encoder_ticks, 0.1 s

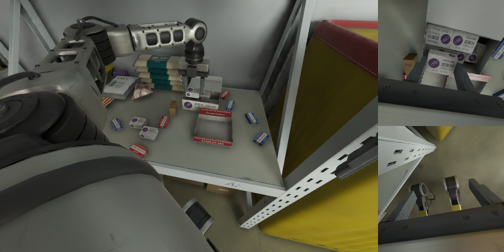R joints 110 33 -83 117 -67 98 -94, 330 -87 728, 0 0 -100, 0 -100 0, 110. L joints 96 67 -96 84 92 -89 50, 465 423 603, 0 0 -100, 54 -84 0, 55. Torso joints 47. Base. Head 47 46. Camera 95 58 922, 48 51 -72, 73 -69 0
3296,2428,1102,3381,1284,3160,982,110,3137,2813,958,3008,3097,1030,2612,55,47,0,0,2048,2579,2569

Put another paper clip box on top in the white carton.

3296,2428,1102,3381,1284,3160,982,110,3103,2810,953,3007,3088,1068,2613,51,47,0,0,2048,2578,2569
